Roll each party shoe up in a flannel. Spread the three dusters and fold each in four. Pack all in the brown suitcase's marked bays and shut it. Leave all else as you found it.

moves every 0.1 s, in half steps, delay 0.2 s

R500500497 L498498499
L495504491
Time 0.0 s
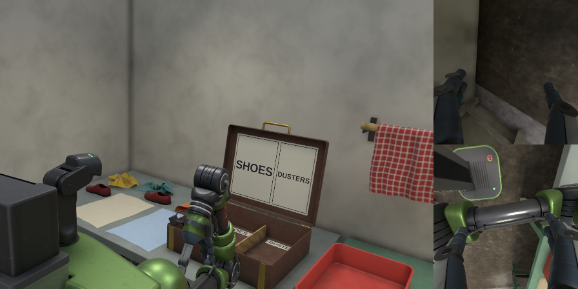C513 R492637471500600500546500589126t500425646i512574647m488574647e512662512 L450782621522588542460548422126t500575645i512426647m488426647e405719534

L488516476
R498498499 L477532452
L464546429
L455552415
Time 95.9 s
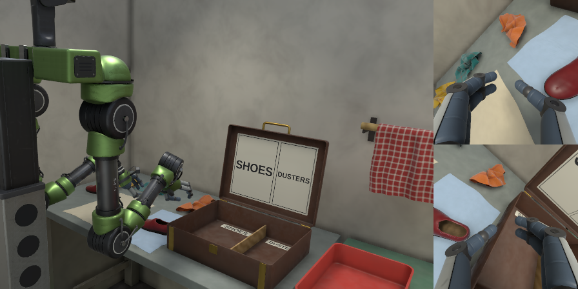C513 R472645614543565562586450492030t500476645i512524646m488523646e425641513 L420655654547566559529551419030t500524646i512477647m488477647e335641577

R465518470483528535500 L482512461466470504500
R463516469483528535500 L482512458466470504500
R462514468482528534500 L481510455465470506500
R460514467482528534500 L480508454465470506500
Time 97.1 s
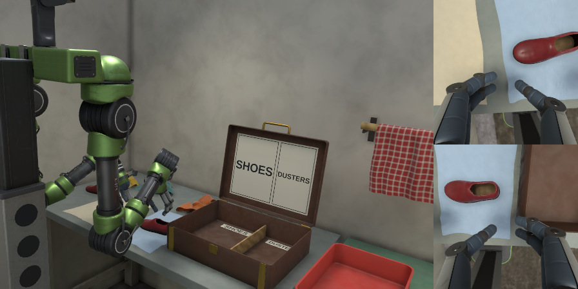C513 R451652597514598515588495453030t500476645i512524646m488523646e425641514 L410660630513597523569508428030t500524646i512477647m488477647e334641576

R460542467480518520500 L480512444470476512500
R469582471 L482534448477482510500
R479598478 L489552459485490506500
R485588483 L492558471
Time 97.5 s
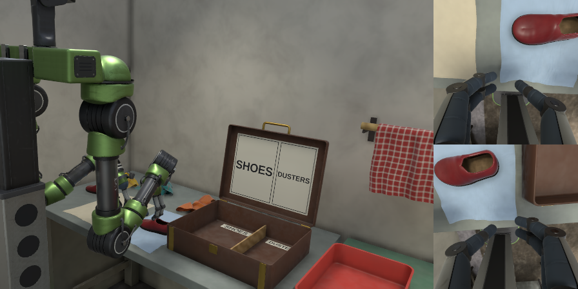C513 R443657590501600500581499442030t500476645i512524646m488523646e425641512 L407661620503600505579501439030t500524646i512477647m488477647e333641576

R492558491 L495546484
hold
L500508497500500500500
hold
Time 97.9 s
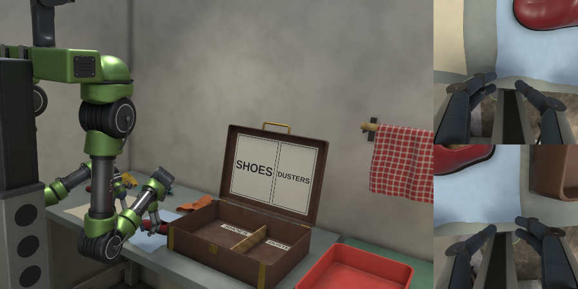C513 R441671588500600499581500441030t500476645i512524646m488523646e421640504 L405670615500600500581500441030t500524646i512477647m488477647e329640572

hold
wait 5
R498506496 L498504496
R496514492 L498512496
R493524489 L498524493
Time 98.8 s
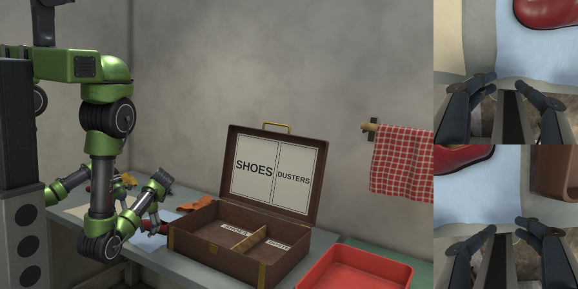C513 R441671588500600499581500442030t500476645i512524646m488523646e421640503 L405671615500600500581500441030t500524646i512477647m488477647e329640572

R493530487 L499532492
R493536487 L497538490
R493538487503500500500 L496540489
R492538484 L496538489
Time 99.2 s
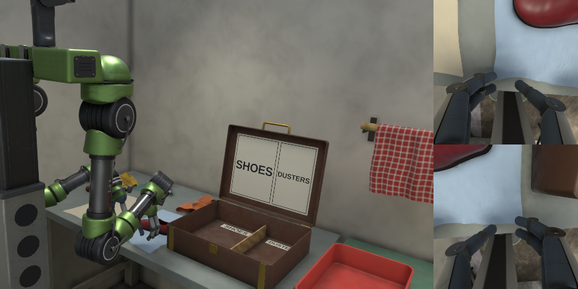C513 R440675587500600499581500442030t500476645i512524646m488523646e420640501 L405674614500600500581500441030t500524646i512477647m488477647e327640571

R491536485 L497536490
R493532487 L498532493
R495524491 L496526495
R496514495
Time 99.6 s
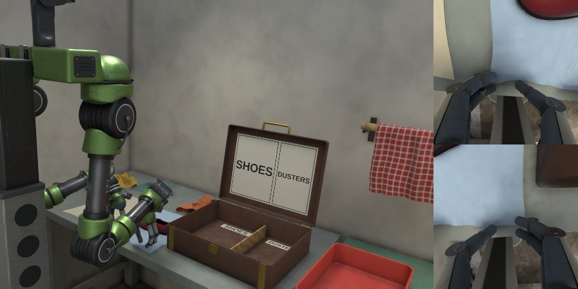C513 R439681584500600500581500441030t500476645i512524646m488523646e418639497 L405681613500600500581500441030t500524646i512477647m488477647e325640569

R498506496
hold
hold
hold
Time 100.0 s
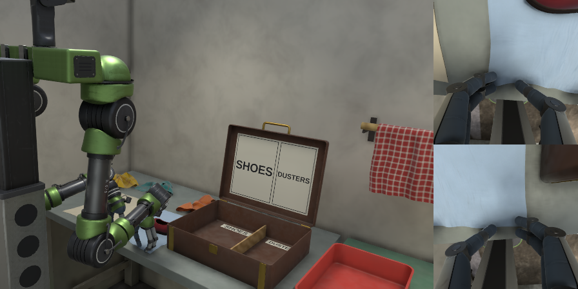C513 R438685583500600500581500442030t500476645i512524646m488523646e417639495 L405684612500600500581500441030t500524646i512477647m488477647e324640568

L501500498
R498502499 L501502498
R498504499 L500506500
R498506499 L498506499
L498506499
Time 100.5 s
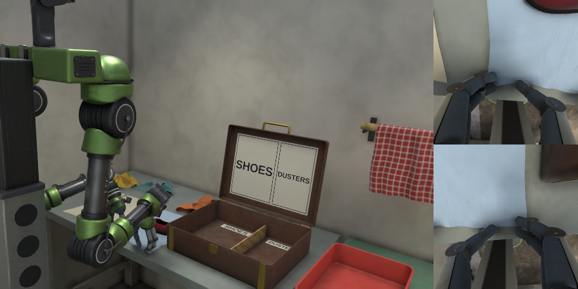C513 R438685583500600500581500442030t500476645i512524646m488523646e417639495 L405685612500600500581500441030t500524646i512477647m488477647e324640568

R498506499 L498508499
L498506499
R500504500
L498504499
Rt500499501i500499501
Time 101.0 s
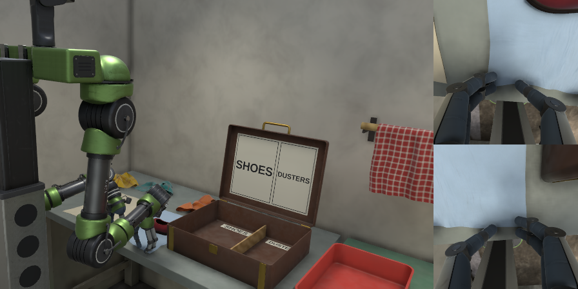C513 R438685583500600501581500442030t500476645i512523646m488523646e417639495 L405685612500600500581500441030t500524646i512477646m488477646e324640568

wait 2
R498504499t500505500i500495500m500496500 L500504497t500495500i500504500m500504500
R497504500 L502504497
R494504501t500505500i500495500m500496500 L504506495t500495500i500504500m500504500
R493504502t500505500i500495500m500496500 L505504494t500495500i500504500m500504500
R495502504t500504500i500496500m500496500 L505504494t500495500i500504500m500504500
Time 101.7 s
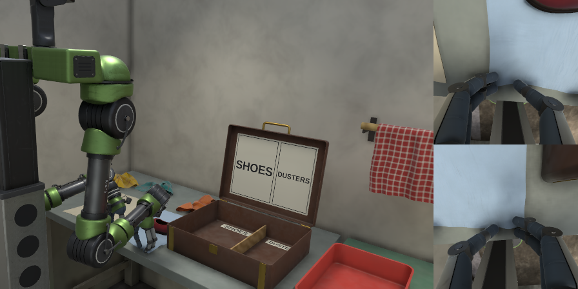C513 R438685583500600501581500442023t500480645i512519646m488520646e417639495 L405685612500600500581500441024t500520645i512480646m488480646e324640568

R495504504t500504500i500496500m500496500 L505504494t500495500
R495504504t500504500i500496500m500496500 L505504494t500495500i500504500m500504500
R493504502t500504500i500496500m500496500 L505506494t500495500
R493504502t500504500i500496500m500496500 L505504494i500503501m500504501
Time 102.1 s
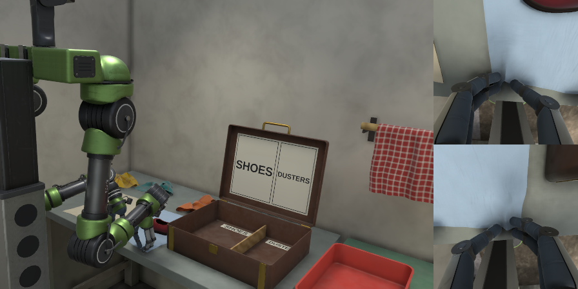C513 R437685584500600501581500442013t500485645i512514646m488516646e417639495 L406685611500600500581500441014t500515645i512484646m488484646e324640569

R493504502t500504500i500496500m500495500 L504504495t500496501i500503501
R493504502t500504501i500497501m500495500 L504506495t500496501i500504501m500504501
R495504504t500503501i500497501m500495500 L505506494t500495500i500504500m500504500
R496504502t500503501i500496501m500495500 L505506494t500494500i500505500m500505500
